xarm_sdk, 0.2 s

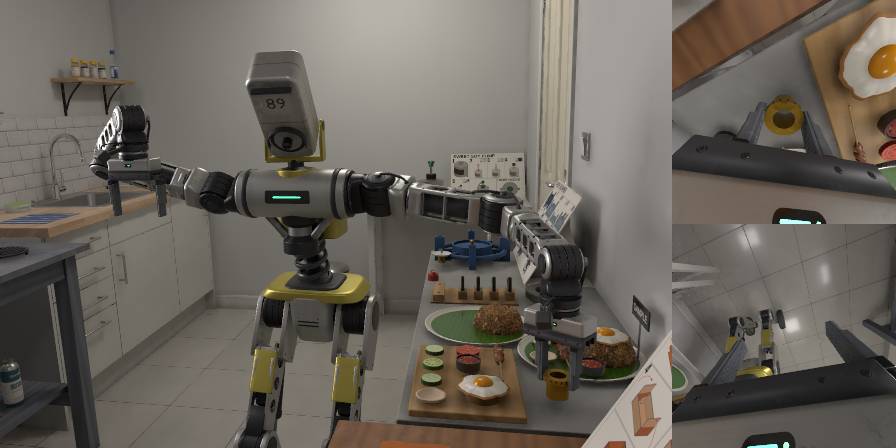R 300 -290 324, 0 0 -100, 0 -100 0, 110. L 398 617 57, 1 1 -100, -54 -84 -1, 48. Base. Camera 1415 551 534, -93 -31 -19, -30 95 -4
right.set_servo_cartesian([299.8, -289.6, 324.4, -180.0, 0.0, 0.0])
right.set_gripper_position(850)
left.set_servo_cartesian([397.8, 617.0, 56.9, -179.5, 0.0, -32.7])
left.set_gripper_position(372)
base.move(0.0, 0.0, 0.0)

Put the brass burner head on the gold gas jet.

right.set_servo_cartesian([299.4, -289.8, 324.4, -180.0, 0.0, 0.0])
left.set_servo_cartesian([372.8, 604.1, 93.9, -179.6, -0.1, -32.6])
left.set_gripper_position(294)
base.move(-0.1, 0.0, 0.0)
